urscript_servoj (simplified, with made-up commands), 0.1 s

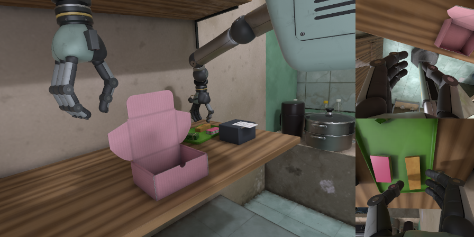R joints 84 30 -123 28 -64 26 99, 666 -482 64, 4 -3 -100, 100 -3 4, 46, tips 0 -33 145, 23 31 146, 0 31 146, -23 31 146. L joints 131 46 -124 128 -72 20 -103, 427 229 277, 0 0 -100, 0 -100 0, 30, tips 0 25 145, 23 -23 147, 0 -23 147, -23 -23 147. Torso joints 825. Base. Camera 31 426 332, 65 -73 -22, -76 -65 -9
right: servoj([1.4724, 0.5209, -2.1444, 0.4949, -1.1172, 0.4588, 1.7223])
right: rq_move(161)
right: set_thumb([0.000, -0.033, 0.145])
right: set_index([0.023, 0.031, 0.146])
right: set_middle([0.000, 0.031, 0.146])
right: set_ring([-0.023, 0.031, 0.146])
left: servoj([2.2853, 0.8063, -2.1557, 2.2311, -1.2493, 0.3496, -1.8020])
left: rq_move(194)
left: set_thumb([0.000, 0.025, 0.145])
left: set_index([0.023, -0.023, 0.147])
left: set_middle([0.000, -0.023, 0.147])
left: set_ring([-0.023, -0.023, 0.147])
set_torso([0.825])
set_base([0.000, 0.000, 0.0000])

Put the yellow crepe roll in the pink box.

right: servoj([1.4125, 0.4743, -2.1771, 0.4094, -1.0694, 0.5077, 1.7298])
right: rq_move(160)
left: set_index([0.023, -0.022, 0.147])
left: set_middle([0.000, -0.022, 0.147])
left: set_ring([-0.023, -0.022, 0.147])
set_base([0.000, 0.000, -0.0003])
